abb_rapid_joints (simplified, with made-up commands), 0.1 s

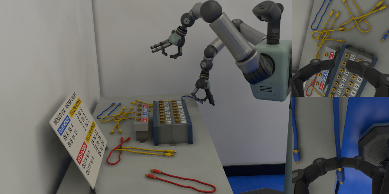R joints 117 31 -127 117 -47 6 -48, 493 -92 30, 11 22 -97, -73 -64 -23, 0, tips 0 -11 128, 23 85 142, 0 7 129, -23 85 142. L joints 149 22 -119 101 -72 22 -154, 590 130 353, 50 7 -86, -63 -65 -42, 16, tips 0 18 129, 23 -102 130, 0 -16 131, -23 -102 130. Torso joints 620. Base. Camera -310 1854 726, 50 -81 -30, -86 -51 -5
T_ROB_R: MoveAbsJ [117.3,30.8,-126.5,117.3,-47.1,6.2,-47.9], v10, fine, tool0;
T_ROB_R: g_MoveTo 0.0;
T_ROB_R: Set_thumb [0.0,-10.5,127.8];
T_ROB_R: Set_index [23.0,84.8,142.2];
T_ROB_R: Set_middle [0.0,6.8,129.5];
T_ROB_R: Set_ring [-23.0,84.8,142.2];
T_ROB_L: MoveAbsJ [149.0,21.7,-119.0,100.9,-71.8,21.8,-153.8], v10, fine, tool0;
T_ROB_L: g_MoveTo 16.3;
T_ROB_L: Set_thumb [0.0,18.0,129.2];
T_ROB_L: Set_index [23.0,-101.8,130.0];
T_ROB_L: Set_middle [0.0,-16.0,130.6];
T_ROB_L: Set_ring [-23.0,-101.8,130.0];
Set_torso [620.2];
Set_base [0.0,0.0,0.0];

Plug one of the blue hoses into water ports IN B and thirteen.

T_ROB_R: MoveAbsJ [116.3,41.1,-125.0,126.4,-47.0,-2.9,-58.5], v500, fine, tool0;
T_ROB_R: g_MoveTo 0.6;
T_ROB_R: Set_thumb [0.0,4.5,117.8];
T_ROB_R: Set_index [23.0,81.8,143.2];
T_ROB_R: Set_middle [0.0,-16.2,111.5];
T_ROB_R: Set_ring [-23.0,81.8,143.2];
T_ROB_L: MoveAbsJ [144.7,12.0,-121.9,90.9,-70.3,30.9,-154.8], v400, fine, tool0;
T_ROB_L: g_MoveTo 16.0;
T_ROB_L: Set_thumb [0.0,17.9,129.3];
T_ROB_L: Set_index [23.0,-103.3,129.3];
T_ROB_L: Set_middle [0.0,-16.3,130.7];
T_ROB_L: Set_ring [-23.0,-103.3,129.3];
Set_base [0.1,0.1,0.0];
